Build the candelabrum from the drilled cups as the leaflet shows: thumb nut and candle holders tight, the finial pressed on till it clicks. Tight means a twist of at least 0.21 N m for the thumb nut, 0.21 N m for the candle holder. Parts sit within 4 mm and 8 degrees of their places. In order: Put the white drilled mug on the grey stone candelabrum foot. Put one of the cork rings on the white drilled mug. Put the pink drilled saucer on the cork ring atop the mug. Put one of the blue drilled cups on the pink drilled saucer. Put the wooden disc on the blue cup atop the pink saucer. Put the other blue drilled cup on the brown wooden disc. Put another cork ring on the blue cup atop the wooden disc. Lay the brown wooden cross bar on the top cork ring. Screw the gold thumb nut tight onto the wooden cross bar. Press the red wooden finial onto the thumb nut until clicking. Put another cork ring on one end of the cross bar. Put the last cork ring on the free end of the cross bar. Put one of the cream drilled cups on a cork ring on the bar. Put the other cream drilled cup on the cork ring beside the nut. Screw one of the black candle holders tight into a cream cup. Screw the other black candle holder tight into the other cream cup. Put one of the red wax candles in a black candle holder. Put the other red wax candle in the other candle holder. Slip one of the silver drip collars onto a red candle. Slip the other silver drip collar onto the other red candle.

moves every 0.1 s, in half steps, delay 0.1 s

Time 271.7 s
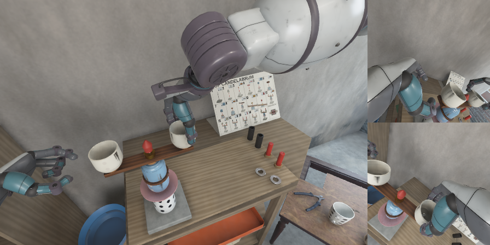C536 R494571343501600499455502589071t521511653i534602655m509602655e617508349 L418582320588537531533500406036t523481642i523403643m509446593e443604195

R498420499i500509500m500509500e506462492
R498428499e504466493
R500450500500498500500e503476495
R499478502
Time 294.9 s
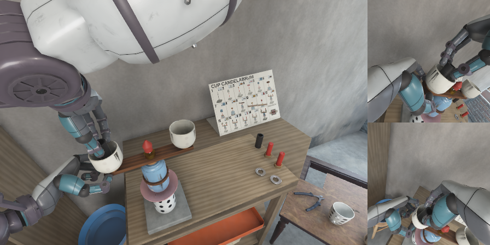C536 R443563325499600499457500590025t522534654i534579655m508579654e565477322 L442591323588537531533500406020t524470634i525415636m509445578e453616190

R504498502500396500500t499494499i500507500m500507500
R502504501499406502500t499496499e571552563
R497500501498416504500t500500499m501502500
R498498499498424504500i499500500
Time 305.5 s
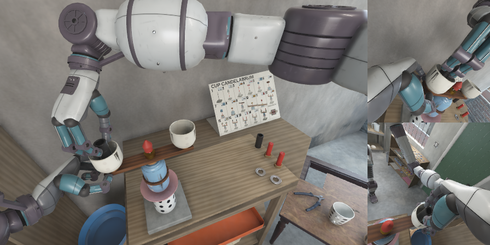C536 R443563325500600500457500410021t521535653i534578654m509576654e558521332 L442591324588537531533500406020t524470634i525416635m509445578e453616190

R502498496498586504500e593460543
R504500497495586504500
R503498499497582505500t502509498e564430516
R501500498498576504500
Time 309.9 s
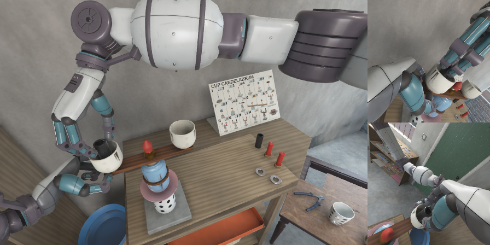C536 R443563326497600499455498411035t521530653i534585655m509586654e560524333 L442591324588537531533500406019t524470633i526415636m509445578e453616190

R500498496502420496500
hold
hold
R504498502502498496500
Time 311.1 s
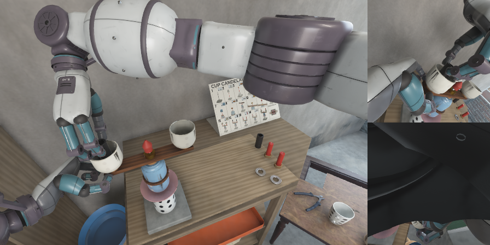C536 R443563325498600499508499400035t521530653i534585655m509586654e539522317 L442591324588537531533500406020t525470633i526415636m509445578e453616190

hold
hold
Ri500499500e504492502
R502500501500502500500t500504500i500495500m500496500
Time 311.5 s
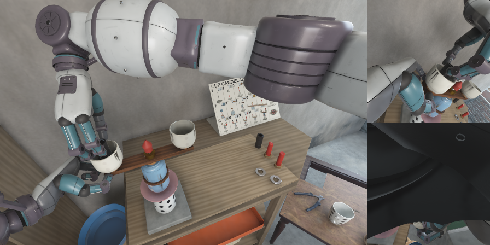C536 R443563325498600499508499400035t521530653i534585655m509586654e540522318 L442591324588537531533500406020t525470633i526415636m509445578e453616190

Re508488506
Ri500495500
Rt500503500i500495500m500496500
R499500497500502500500t500503500i500495500m500496500
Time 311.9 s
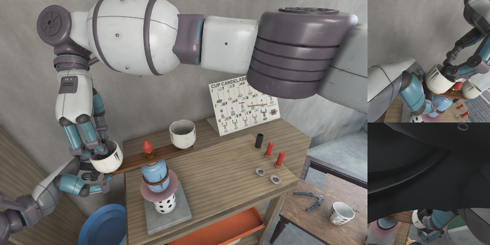C536 R444563325498600499507499400026t521534653i534580655m509582654e541520319 L442591324587537531533500406020t525470633i526415636m509445578e453616190

Ri500498500m500496501
R500500500500508500500t500499500m500501500
R500502500500532500500t501503499i499498499m500500499
R502502501500562500500t501507499i499496499m500498499
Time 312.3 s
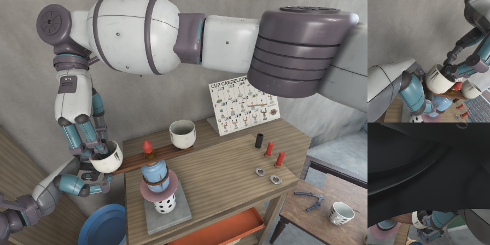C536 R443563325499600499505499400024t521534653i534578655m509579655e542520319 L442591324588537531533500406020t525470633i526415636m509445578e453616190

R504500505499580502500t501510498i499495499m500496499
R503498504498586504500e610500574
R502498501495588504500i499493498m500496498
R502498501495588504500e602474555
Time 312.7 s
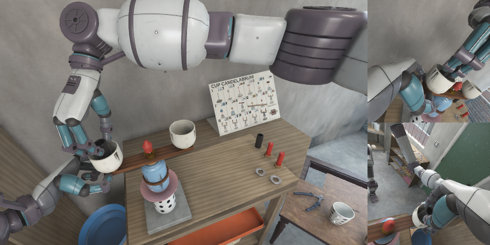C536 R444563325500600500450500413021t521537653i534578655m509579654e564520335 L442591324587537531533500406019t524470633i526415636m509445578e453616190

R502500501496586503500
R502498501498586504500
R502500501498582504500e564430516
R502500501498576504500
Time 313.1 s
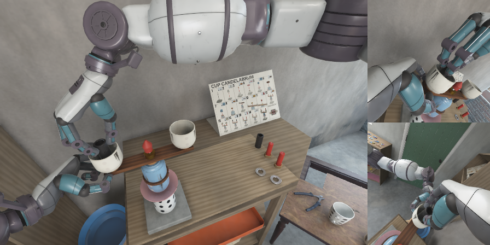C536 R444563325500600499410499457021t520536653i534577655m509579654e579510341 L442591324588537531533500406019t524470633i526415636m509445578e453616190

R502500501499572502500
R502500501501570503500e517404477
R504500502501570503500
R504500502500570500500e489404458
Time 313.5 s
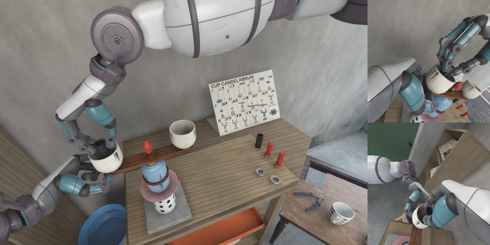C536 R444563325499600499400499507021t520537653i534577655m509579654e582492337 L442591324588537531533500406019t524469633i526415636m509445578e453616190

R504502502500570500500
R504500502501574498500
R504502502501580498500
R501502503501586498500e446480462
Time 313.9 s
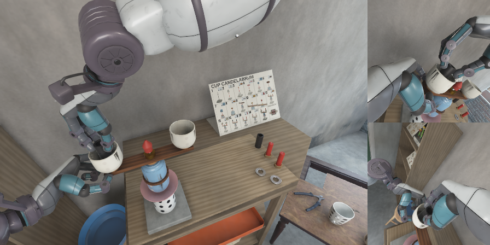C536 R444563325498600498412500548021t521537653i534578655m509579654e578480330 L442591324588537531533500406019t525470633i526415636m509445578e453616190

R501502503503588499500e441498466
R503502504503590499500
R503500504502588496500e421490444
R502500501502566496500
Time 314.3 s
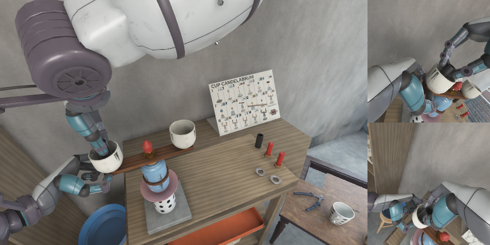C536 R444563325497600498455501589021t521537653i534577655m509578653e567478323 L442591324587537531533500406019t525470633i526415636m509445578e453616190

R502500501502534496500
hold
Rt502508499m500497500
Ri499494499m500498500
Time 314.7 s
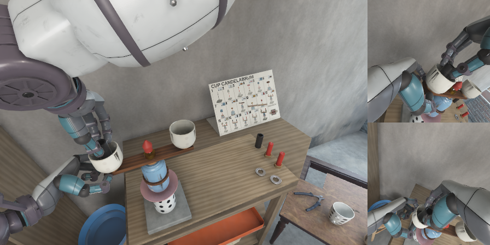C536 R444564325498600498485501599021t521536653i534577655m509578653e559477317 L442591324588537531533500406019t525470633i526415636m509445578e453617190

R502498501t501504499i499497499m500499500
R499498502500498500500t499500500i500500499m500500499
R499498502i500501500m500501500
R499498502500496500500t499500500i500501500
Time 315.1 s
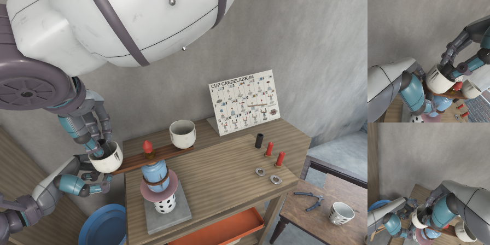C536 R444563325498600499484501599023t522535653i534578654m509578653e559477317 L442591324588537531533500406019t525470633i526415636m509445578e453616190

R500498500502472501500t500500499i500501500m500502500e524496515
R500500500502434501500t500499499i500502500m500502500
R502498501502406501500t500496499i500504500m500505499e581516561
R504498502500396500500
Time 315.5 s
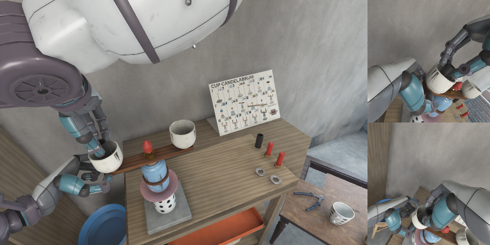C536 R443563325499600499464500593025t522533653i534579655m509580654e563477321 L442591324588537531533500406019t525470633i526415636m509445578e453617190

R502498501501400503500i500503500m500503500e576540561
R500500500498412504500t500500501i500504500
R497498501498420504500m500501501
R499500502499424502500i499502500m500501501
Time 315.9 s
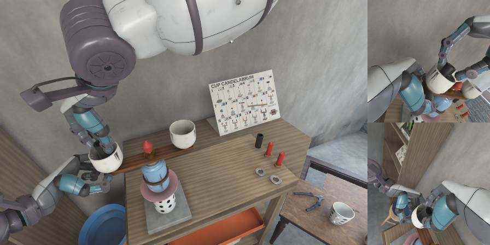C536 R444563325499600500410499544033t521530653i534584655m509584653e580488334 L442591324587537531533500406019t524470633i526415636m509445578e453616190

R499500502499428502500
R499498502498430504500
R497500501499428502500 Lt500491497i502512495
R499500502499426502500
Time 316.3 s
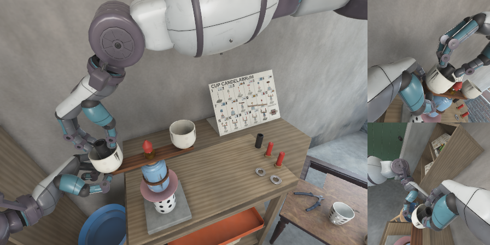C536 R443563325499600500400499501034t521531653i533585655m509585654e582500340 L442591324587537531533500406019t524470633i526415636m509445578e453616190

R498500499500426500500
R499502502500422500500
R498502499500414500500e430562479
R498502499500408500500
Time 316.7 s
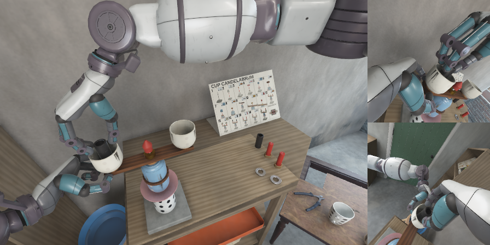C536 R444563326498600500417498445034t521531653i533585655m509585654e574520340 L442591324588537531533500406019t524470633i526415636m509445578e453616190

R496500498501400498500
R498500499502394496500e371508422
R497500496502390496500
R497498496502402496500
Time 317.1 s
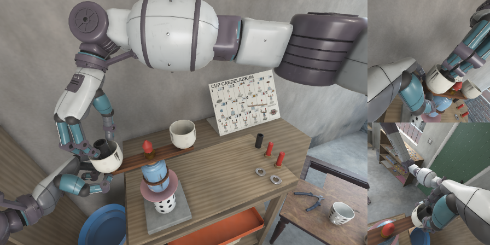C536 R444563326497600499464498407034t521531653i533585655m509585654e557524332 L442591324588537531533500406019t524470633i526415636m509445578e453616190

R498500495502442496500
R499498497502478496500
R504498502
hold
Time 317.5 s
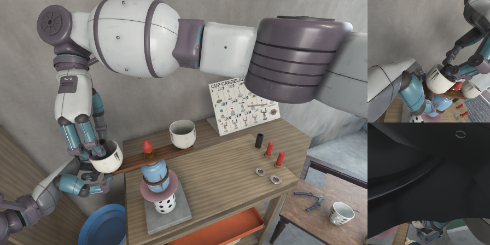C536 R443563325498600498508498400034t521531653i533585655m509585654e541523318 L442591324588537531533500406020t524470634i526415636m509445578e453616190

hold
hold
R498500499
R498500499
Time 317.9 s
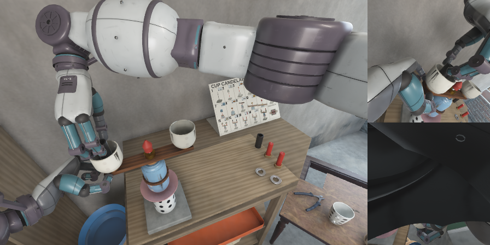C536 R443563325498600499508499400034t521531653i533585655m509585654e540522318 L442591324588537531533500406019t524470633i526415636m509445578e453616190

hold
hold
hold
Rt500503500i500497500m500498500e504490502
R500502500500502500500t500506500i500495500m500496500
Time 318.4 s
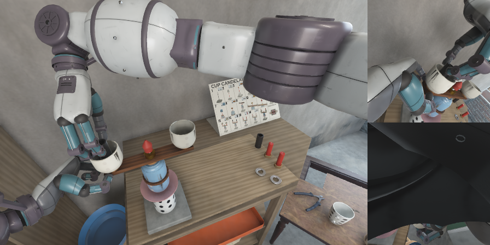C536 R443563325498600499508499400034t521531653i533585655m509585654e540522318 L442591324588537531533500406019t524470633i526415636m509445578e453616190

Ri500495500m500496500
Rt500505500i500495500m500496500e504490502
Rt500499500i500495500m500496500
R498498499500502500500t500499500i500499500m500496501
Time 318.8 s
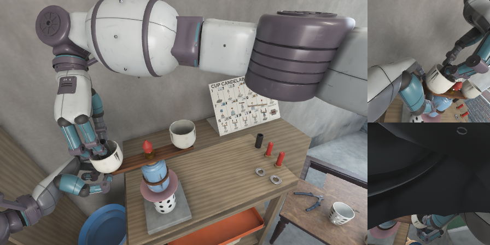C536 R443563325498600499507499400025t521535654i533580655m509581654e540521318 L442591324588537531533500406019t524470633i526415636m509445578e453616190

Rm500495500
R500500500500508500500m500495500
R500502500500532500500t500504499i500497499m500499499
R502502501500562500500t500508498i500495499m500498499
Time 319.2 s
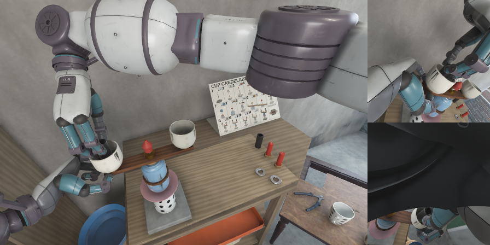C536 R443563325499600499503499400024t521534654i534580655m509576655e543520321 L442591324588537531533500406019t524470633i526415636m509445578e453616190

R504502505499580502500t501511498i499494499m499498499
R505500503498586504500t502511498m499496499
R503500499496588503500t504510498i499494498m500496498e609492567
R501500498496588503500i499493498
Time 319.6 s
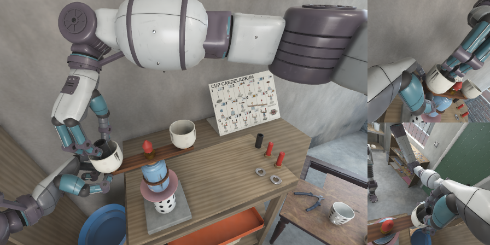C536 R443563325500600500450500413020t519536653i534579655m509575654e563520335 L442591324588537531533500406019t524470633i526415636m509445578e453616190

R503500499496586503500m500496498e594462541
R504500497497586505500
R504500497498582504500e567430515
R502500496498576504500
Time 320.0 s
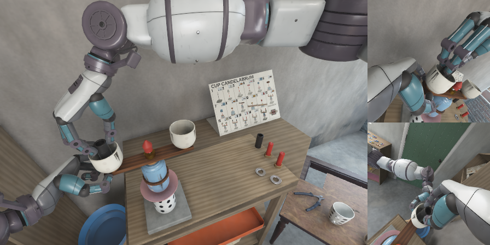C536 R443563326499600499409499458020t519536653i534578655m509575654e578510341 L442591324588537531533500406020t524470633i526416636m509445578e453616190

R500500496498572504500e526410489
R500502496499570502500
R502502496499568502500e500400466
R500502496499568502500t505510498m500497499
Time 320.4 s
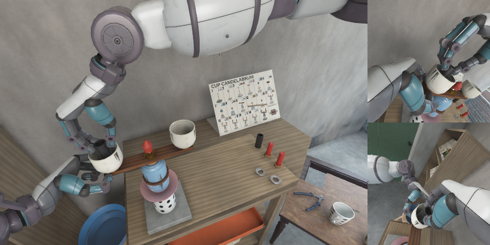C536 R443563326499600499400499501020t519536653i534578655m509575654e582496339 L442591324588537531533500406020t524470633i526416636m509445578e453616190

R500502496500570500500
R500504496501574498500
R498502495501580498500
R497502496500586500500e444480461
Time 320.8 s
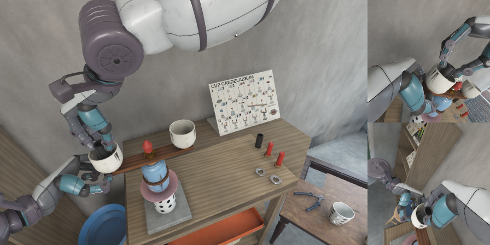C536 R444563326499600498416500554020t520536653i534578655m509575654e576478328 L442591323588537531533500406020t524470633i526416636m509445578e453616190

R497502496502588501500e439498465
R496502498501588498500
R495500497502588496500e416492441
R495502497502566496500
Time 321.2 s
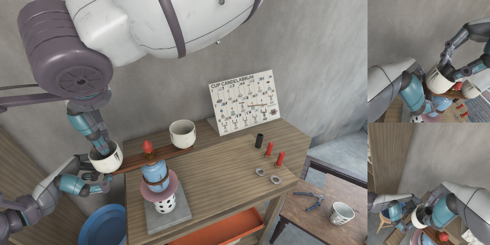C536 R444563325497600497462501593020t520536653i534578655m509574654e563477320 L442591324588537531533500406020t524470633i526415636m509445578e453616190

R495502497504534497500
hold
Rt506511497m500498499
hold
